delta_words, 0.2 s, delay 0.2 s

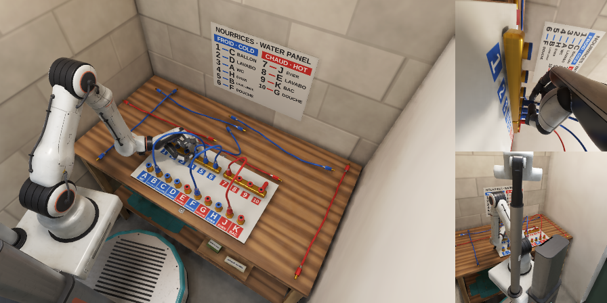R -140 1053 766, 82 42 -39, 51 -25 82, 0, tips 20 52 153, 26 82 159, 9 64 89, -15 61 79, -31 59 72. Base. Camera 1124, 0 80 59, 100 0 0

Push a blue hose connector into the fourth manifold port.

R up 2 near 1 tipnear 5 ccw 1 tipleft 3t507521489i505475483m500500500r500500500l501500500 B500500500
